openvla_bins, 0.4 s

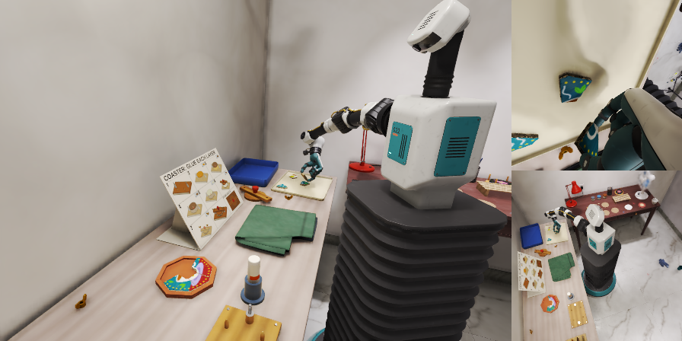R 270 28 1480, -68 53 -51, 60 80 4, 26, tips 15 18 124, 15 74 125, 6 44 64, -10 42 58, -21 41 52. Base. Camera 588, 4 -94 -34

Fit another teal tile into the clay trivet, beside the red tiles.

118 124 119 142 73 142 31 128 128 128 128 128 128 128 128 128 128 128 128 128 128 128 128 128 128
